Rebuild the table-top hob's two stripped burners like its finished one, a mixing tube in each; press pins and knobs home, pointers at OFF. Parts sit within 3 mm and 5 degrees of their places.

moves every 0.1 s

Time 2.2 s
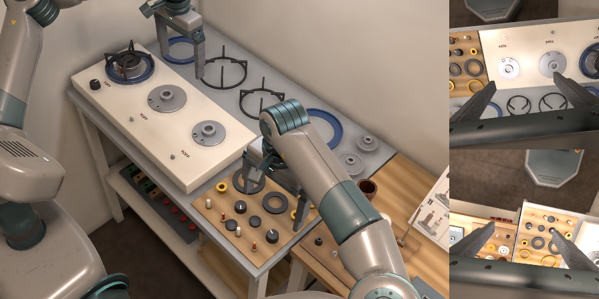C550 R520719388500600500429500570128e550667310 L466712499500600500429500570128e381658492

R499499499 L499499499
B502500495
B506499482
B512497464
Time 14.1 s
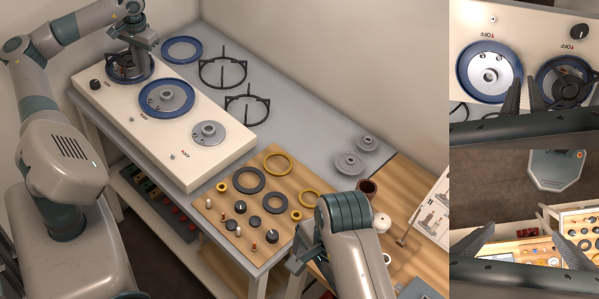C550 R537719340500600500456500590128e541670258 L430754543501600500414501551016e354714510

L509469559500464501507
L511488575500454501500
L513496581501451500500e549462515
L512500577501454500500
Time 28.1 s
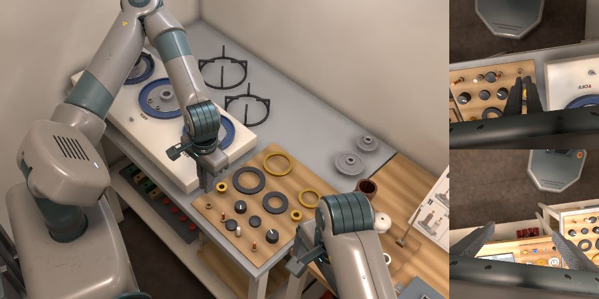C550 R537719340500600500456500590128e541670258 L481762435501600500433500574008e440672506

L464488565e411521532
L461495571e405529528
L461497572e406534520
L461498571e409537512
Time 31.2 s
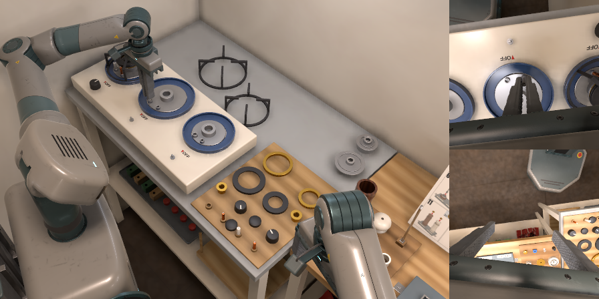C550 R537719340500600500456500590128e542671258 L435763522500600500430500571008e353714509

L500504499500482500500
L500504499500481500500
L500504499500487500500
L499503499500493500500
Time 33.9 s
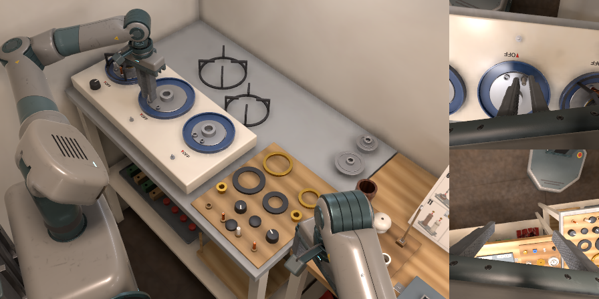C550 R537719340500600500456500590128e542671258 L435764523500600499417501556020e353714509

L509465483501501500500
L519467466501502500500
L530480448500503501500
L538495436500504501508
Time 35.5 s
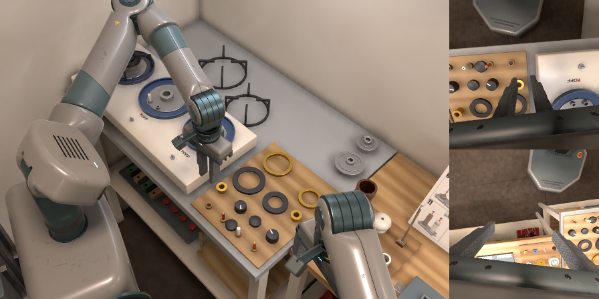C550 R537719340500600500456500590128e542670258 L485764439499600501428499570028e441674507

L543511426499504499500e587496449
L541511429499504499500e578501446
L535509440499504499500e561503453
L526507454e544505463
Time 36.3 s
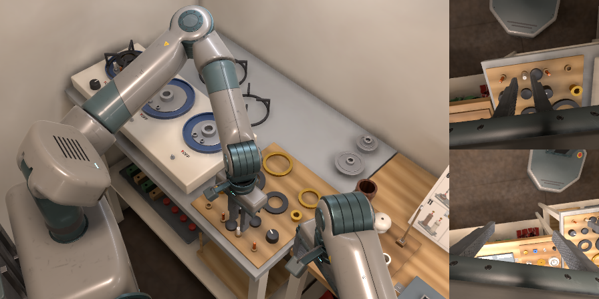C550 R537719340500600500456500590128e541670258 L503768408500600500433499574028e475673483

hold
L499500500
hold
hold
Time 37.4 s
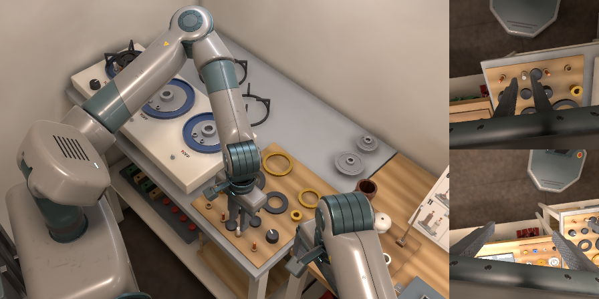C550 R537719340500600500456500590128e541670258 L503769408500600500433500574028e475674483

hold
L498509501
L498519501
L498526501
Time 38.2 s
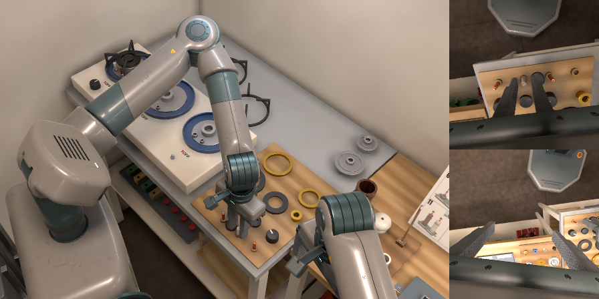C550 R537719340500600500456500590128e541670258 L503778409500600500433499574028e478680483

hold
L499500500500500500472
hold
hold
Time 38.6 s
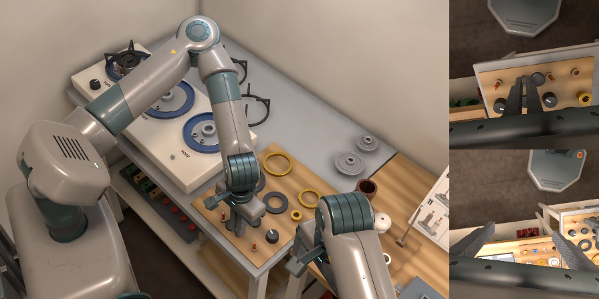C550 R537719340500600500456500590128e541670258 L503778409499600500433499574008e478680483

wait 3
L499487500
L498474502e490482504
L493461513e477474512
L487457528e463475524
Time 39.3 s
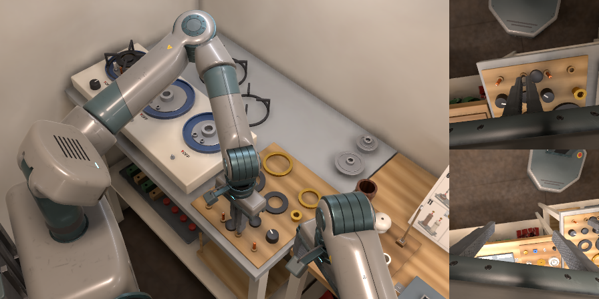C550 R538719340500600500456500590128e541670258 L503772410500600500433499574008e475675484

L479465548e447485540
L473478564e435498550
L469489574500500500500e425507553
L467493577e420513550
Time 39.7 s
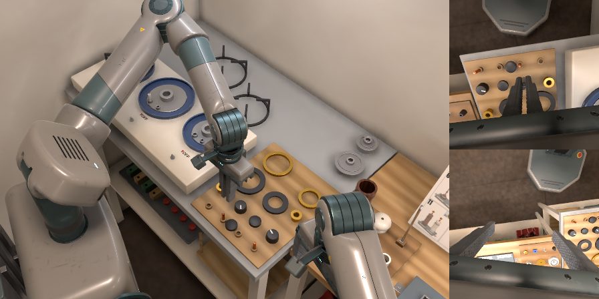C550 R537719340500600500456500590128e541671258 L495762429500600500433500574008e453673500

L467493577e416517545
L467494577e415518537
L467494577e417521529
L467493577e418522522
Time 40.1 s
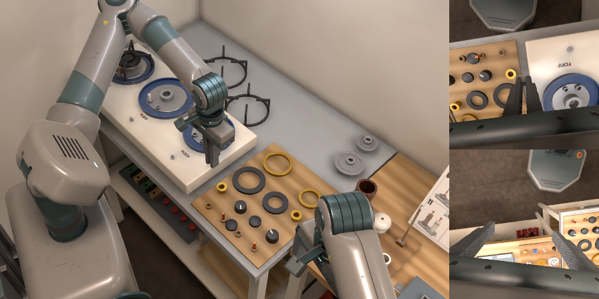C550 R537719340500600500456500590128e541671258 L484760455501600499433501574008e423679514

L468493576e423525516
L470495573e431525510
L475501558e450522505
L482507541
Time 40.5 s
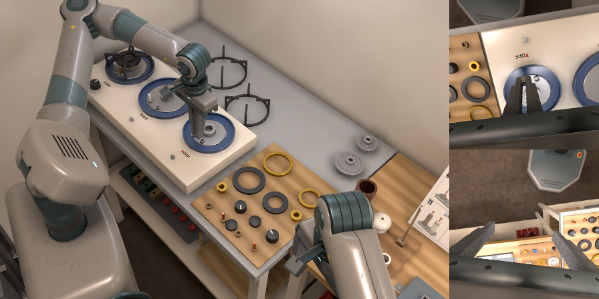C550 R537719340500600500456500590128e541671258 L474759480501600499433501574008e398687518

L491507522
hold
L499501502
hold
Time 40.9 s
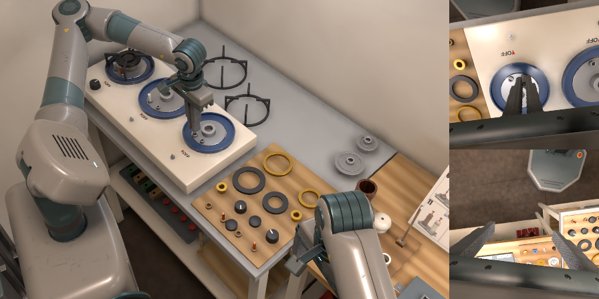C550 R537719340500600500456500590128e542671258 L472761486500600500433500574008e394690519

L499499500
hold
hold
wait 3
L500499498
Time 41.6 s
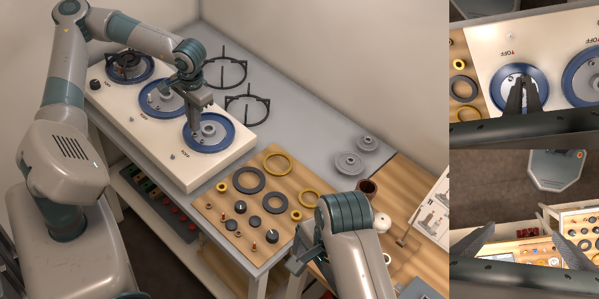C550 R537719340500600500456500590128e542671258 L472761486500600500433500574008e394690519

L501499497
hold
hold
hold
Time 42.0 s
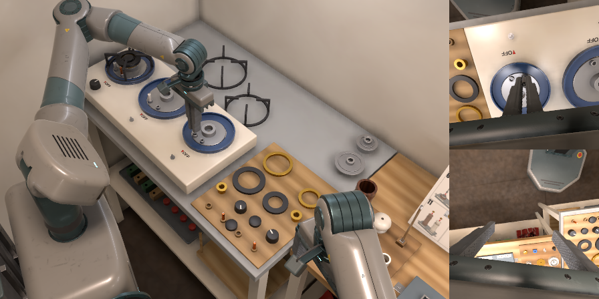C550 R537719340500600500456500590128e542671258 L472761485500600500433500574008e394690519

hold
L499501500
L499503500
L499504500
L499504500500499500500
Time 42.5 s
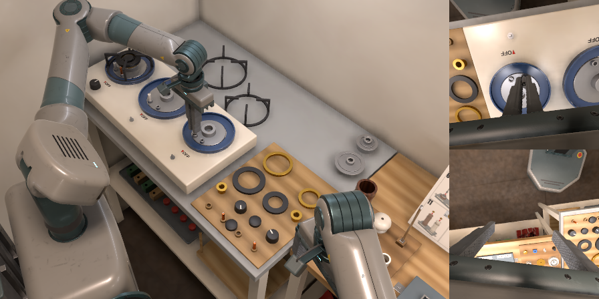C550 R537719340500600500456500590128e542671258 L472762486500600500433500574008e394690519

L499504500500493500500
L499504499500487500500
L499504499500482500500
L499505499500481500500
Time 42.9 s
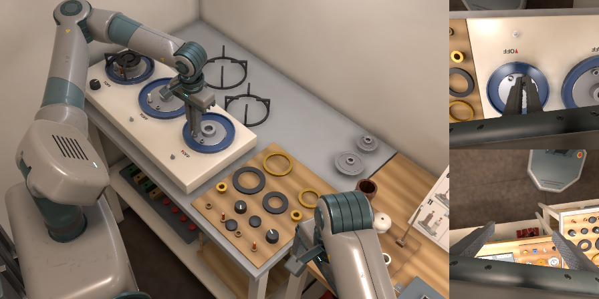C550 R537719340500600500456500590128e542671258 L472763486500600500422500563008e394691519

L499504499500487500500
L499503499500493500500
hold
hold
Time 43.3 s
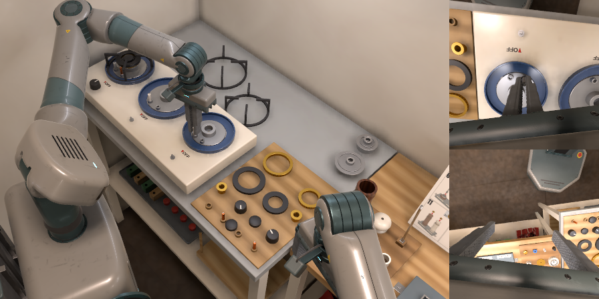C550 R537719340500600500456500590128e542671258 L472764485500600500417500556008e394691519

hold
L499512499
L499521499e503504501
L499522499
L499518499
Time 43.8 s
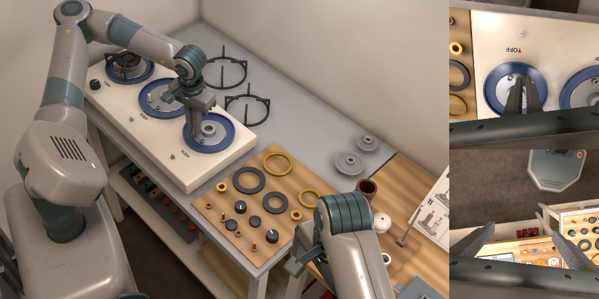C550 R537719340500600500456500590128e542671258 L472765485500600501417500556008e395691519

L499506499
L499498499
L499497499
L499496499
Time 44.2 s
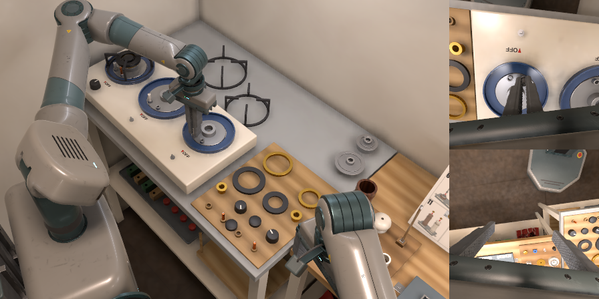C550 R538719340500600500456500590128e542671258 L472765486499600500417499556008e395691519

hold
hold
hold
hold
L499496499500500500512
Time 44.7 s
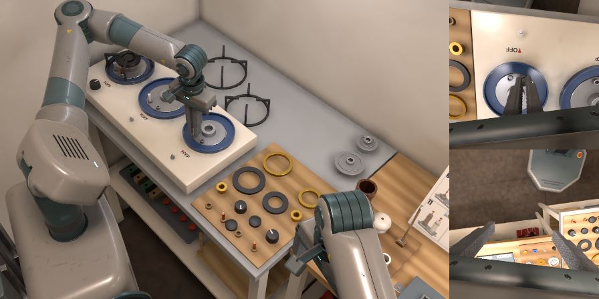C550 R537719340500600500456500590128e541671258 L472765486500600500417500556008e394691519

hold
hold
hold
hold
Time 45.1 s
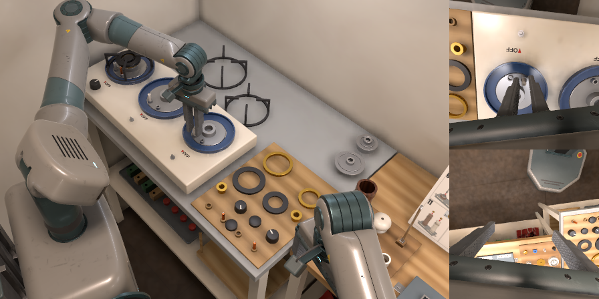C550 R537719340500600500456500590128e542671258 L472764485500600500417500556020e394691519

hold
hold
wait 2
L500487499
L501475497
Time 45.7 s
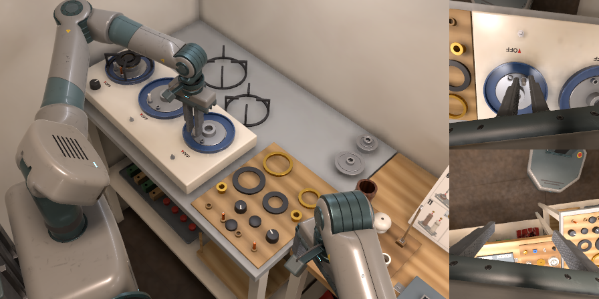C550 R537719340500600500456500590128e542671258 L472764486500600500417500556020e394691519

L506466485500501500500
L513467469500503500500e527475496
L522480450500504500500e548470493
L529496437500505500500e564471490
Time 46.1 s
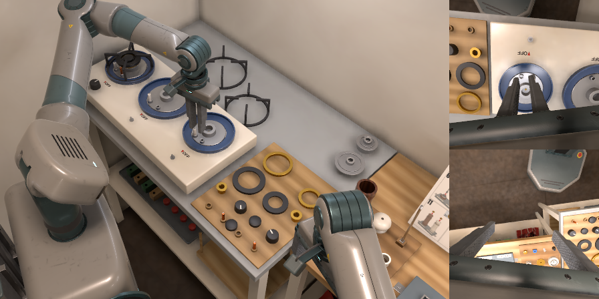C550 R537719340500600500456500590128e542670258 L476754477500600500418500558020e402684518

L532508429500506500500e575475486
L533513426500506500505e582478480
L533514425499506500500e584482474
L533514425499506499500e585486468
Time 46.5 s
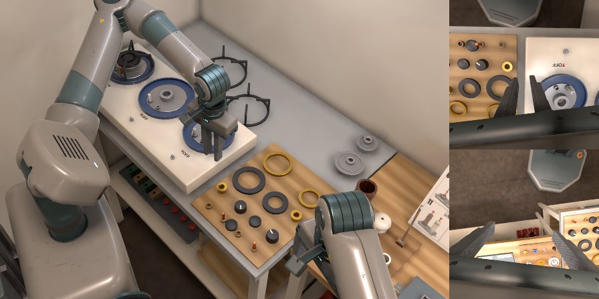C550 R537719340500600500456500590128e542671258 L488757453499600501422499563025e429675511

L533514425499506499500e583491463
L533514425499506499500e582494457
L534515425499506499500e579499452
L534514426499506499500e574502448
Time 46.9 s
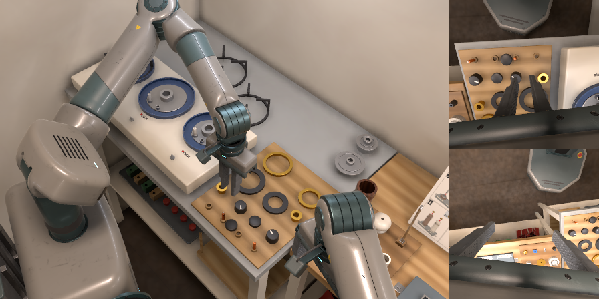C550 R537719340500600500456500590128e541670258 L499762427499600501427499568025e457671497

L533514427499506499500e569505444
L531513430499505499500e561507444
L526511441499504499500e548508452
L520508456499503499500e534508463
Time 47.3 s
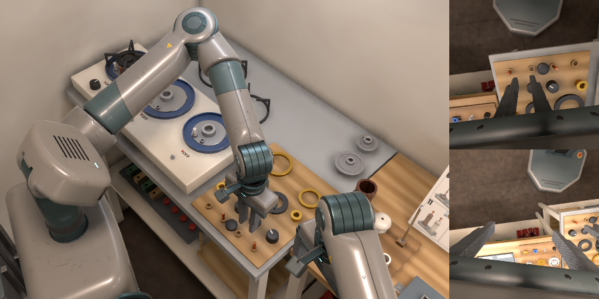C550 R537719340500600500456500590128e541670258 L510767404499600501432499573025e479673477

L511504474e519506479
Le508504492
hold
L499500500499501500500
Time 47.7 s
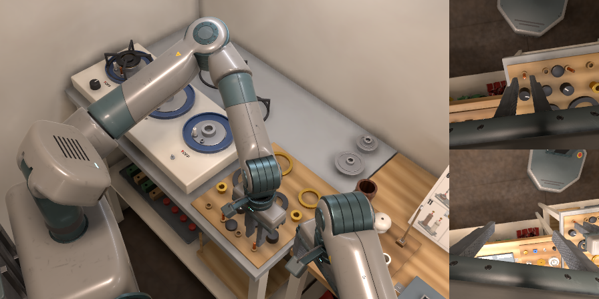C550 R537719340500600500456500590128e542670258 L513768397500600500433500574025e484674472

hold
hold
hold
hold
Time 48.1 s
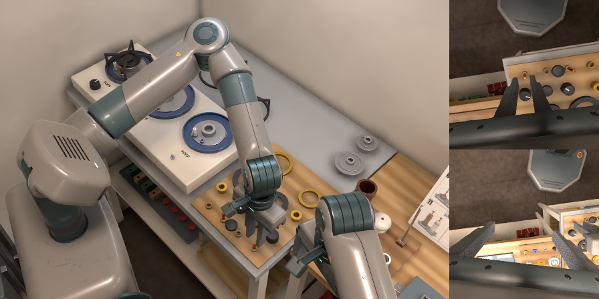C550 R537719340500600500456500590128e541670258 L513768397500600500433500574025e484674472

hold
hold
hold
L498499502
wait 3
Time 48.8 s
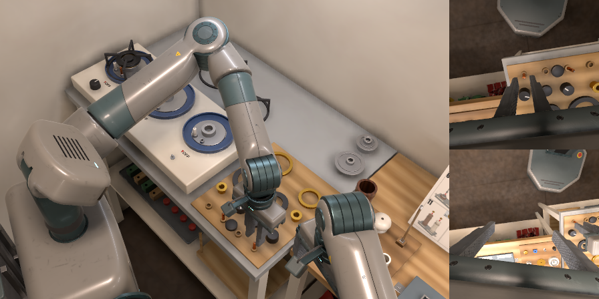C550 R537719340500600500456500590128e541670258 L513768397500600500433500574025e484674473

hold
L499510500
L499521500
L498528500
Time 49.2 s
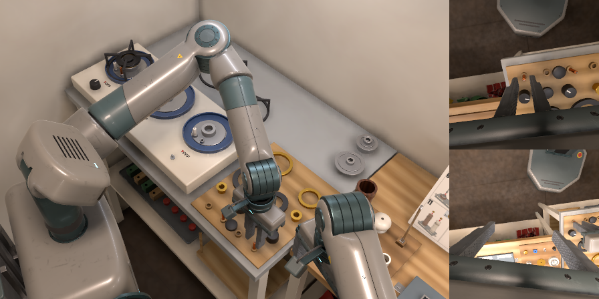C550 R537719340500600500456500590128e541670258 L513772397500600500433500574025e485676472

L499526501
L499517501
L499508500e502504499
L499502500
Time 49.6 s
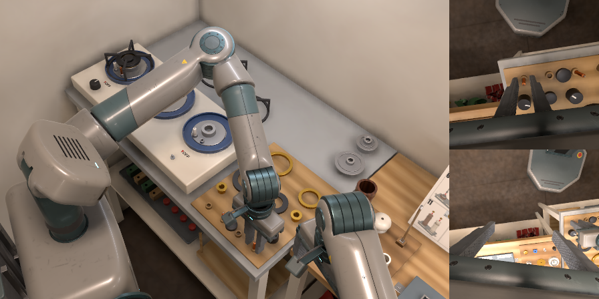C550 R537719340500600500456500590128e541670258 L513778397500600500433500574025e486681472

hold
hold
L498499501500500500475
hold
hold
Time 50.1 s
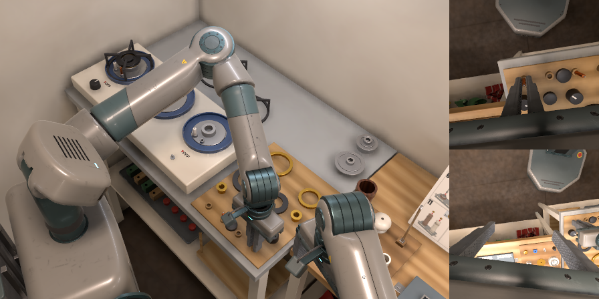C550 R537719340500600500456500590128e541670258 L513778397500600500433500574006e486680472

L499499500
hold
hold
L499487500
L497476503
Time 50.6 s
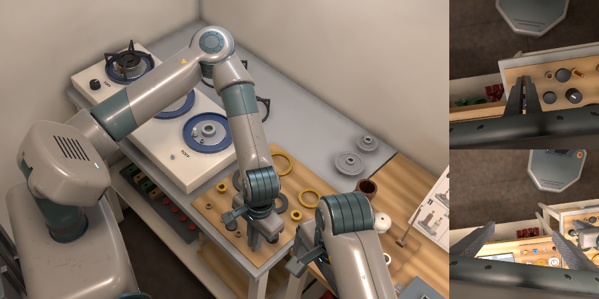C550 R537719340500600500456500590128e541670258 L513776397499600500433500574006e486680472

L489467517
L478468533
L468474552e452484547
L460482563e442490554
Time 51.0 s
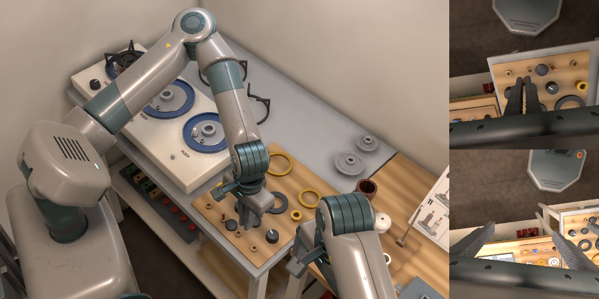C550 R537719340500600500456500590128e541670258 L506766409500600500433500574006e476674481

L457487569e433496557
L455490570e427503556
L455490570e421507553
L455490570e416510548
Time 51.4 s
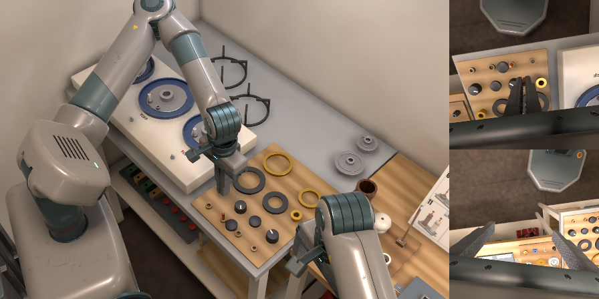C550 R537719340500600500456500590128e541671258 L491763433500600499433501574006e451673501

L456490571e412514542
L455490571e409518535
L455490571e407522528
L455490571e407527521
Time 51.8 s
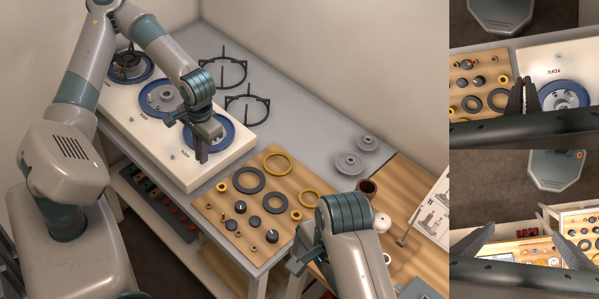C550 R537719340500600500456500590128e541671258 L476759458500600499433501574006e419679515

L455490571e408531514
L456490571e415533506
L456490571e421536500
L456490571e429536495
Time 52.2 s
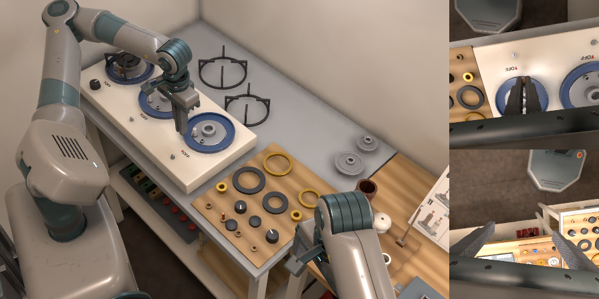C550 R537719340500600500456500590128e541671258 L462756482501600499433501574006e388690518

L456490571
L456491570
L457495567
L461502561
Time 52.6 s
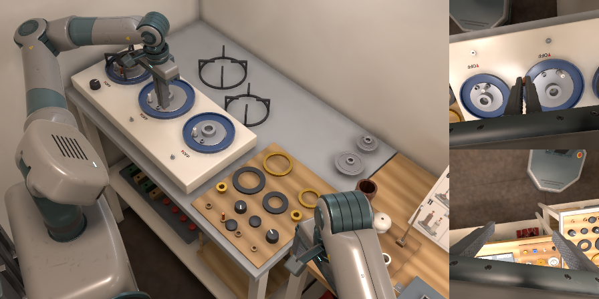C550 R537719340500600500456500590128e542671258 L447754506501600499433501575006e366703515

L472514545
L483523527
L493519512
L497510503
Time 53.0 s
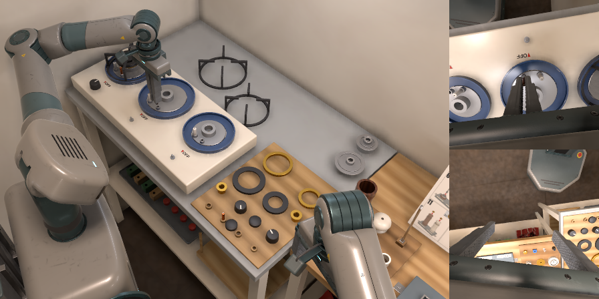C550 R537719340500600500456500590128e542671258 L441760515500600500433500574006e359710512

hold
hold
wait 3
L500499499
L501499498
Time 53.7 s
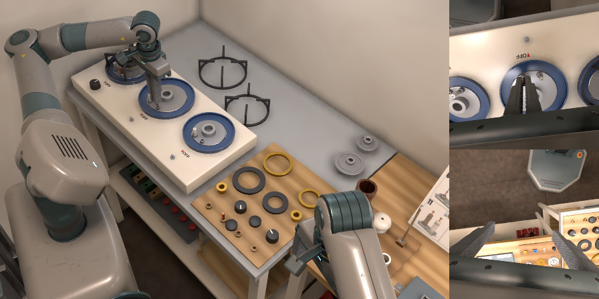C550 R537719340500600500456500590128e542671258 L441761515500600500433500574006e358710512

L501498498
hold
hold
hold
L500501498
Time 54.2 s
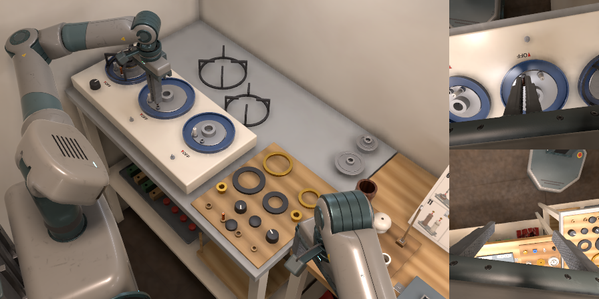C550 R537719340500600500456500590128e542671258 L442760515500600500433500574006e359710512

L500504498
L500505498
L499505499500498500500
L499504499500492500500
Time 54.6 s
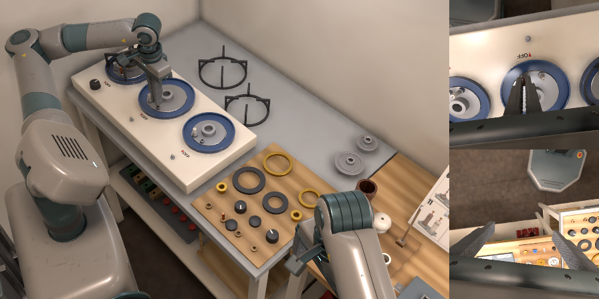C550 R537719340500600500456500590128e542671258 L442762515500600500433500574006e359710512

L499504499500485500500
L499503499500480500500
L500504499500478500500
L500503499500484500500
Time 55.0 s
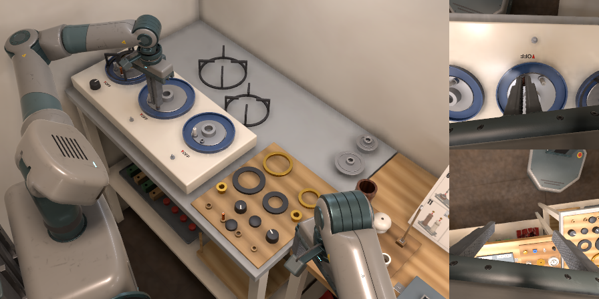C550 R537719340500600500456500590128e542671258 L442764515500600500419500559006e358710512

hold
hold
hold
hold
L499505499
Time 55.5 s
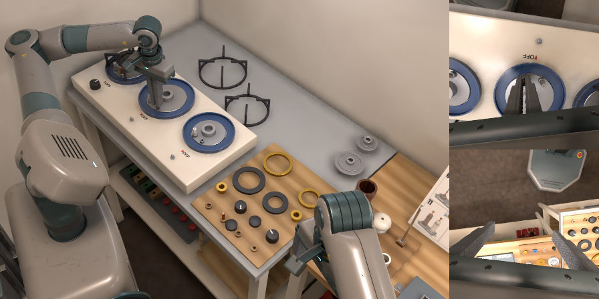C550 R537719340500600500456500590128e542671258 L442764515499600500415500553006e358710512

L499510499
L499510499
hold
L500503499
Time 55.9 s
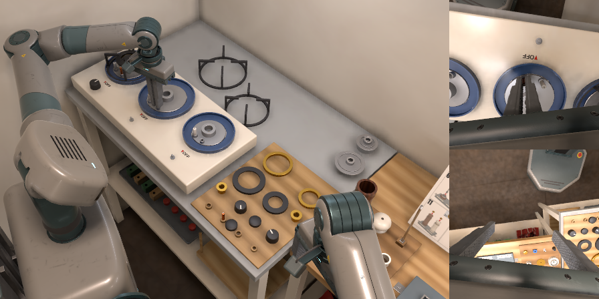C550 R537719340500600500456500590128e542671258 L442765515500600500415500553006e358710512

L499498499
L499497498
hold
hold
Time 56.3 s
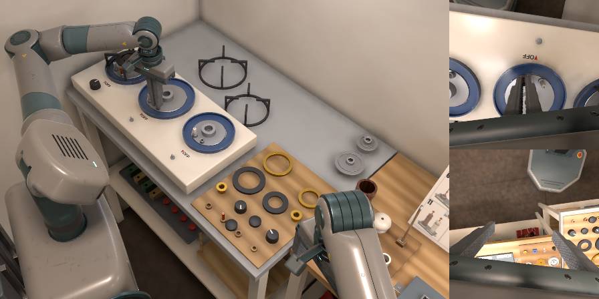C550 R537719341500600500456500590128e542671258 L442765515500600500415500553006e358710512

hold
hold
hold
L500497498500500500512
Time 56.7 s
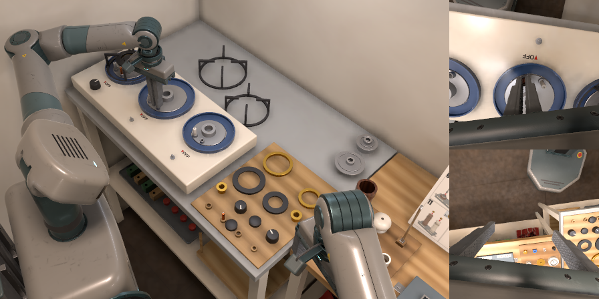C550 R537719341500600500456500590128e542671258 L442765515500600500415500553009e358710512

hold
hold
hold
L499499500
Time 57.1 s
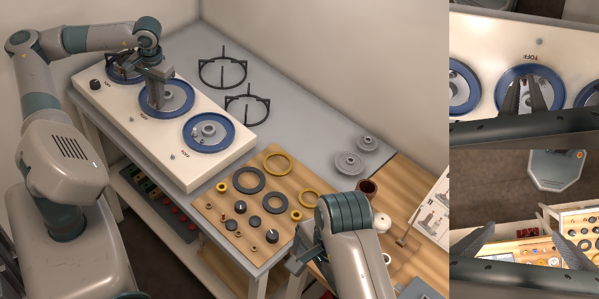C550 R537719340500600500456500590128e542671258 L442764515500600500415500553018e358710512

hold
hold
hold
L500487499
L501475497
